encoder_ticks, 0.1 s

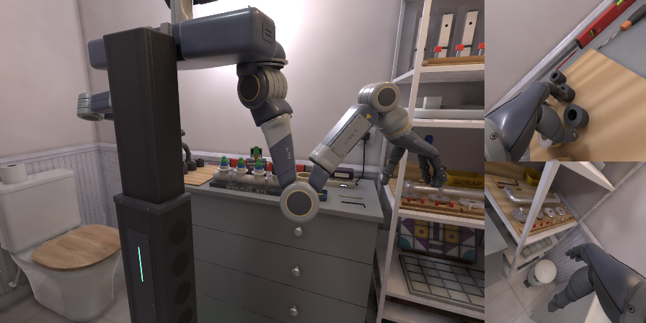R joints 103 29 -30 118 22 -105 1, 209 -565 188, 0 1 -100, 50 -87 -1, 96, tips 15 -12 123, 21 106 124, 4 106 125, -13 107 122, -28 104 102. L joints 92 79 -110 99 62 -37 21, 444 418 78, 0 0 -100, -100 -3 0, 69, tips 16 -5 124, 24 -89 125, 6 -89 126, -10 -41 66, -22 -39 59. Torso joints 681. Base. Camera -524 -485 388, 85 47 -24, 48 -88 -1
3221,2375,1708,3395,2296,854,2063,96,15,-12,123,21,106,124,4,106,125,-13,107,122,-28,104,102,3096,2944,799,3175,2758,1628,2282,69,16,-5,124,24,-89,125,6,-89,126,-10,-41,66,-22,-39,59,681,0,0,2048

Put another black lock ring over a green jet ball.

3221,2375,1708,3395,2295,854,2063,96,15,-12,123,21,106,124,4,106,125,-13,107,122,-28,104,102,3096,2920,785,3159,2735,1639,2280,58,15,-10,124,24,-83,125,7,-84,126,-10,-41,66,-21,-39,59,681,0,0,2048
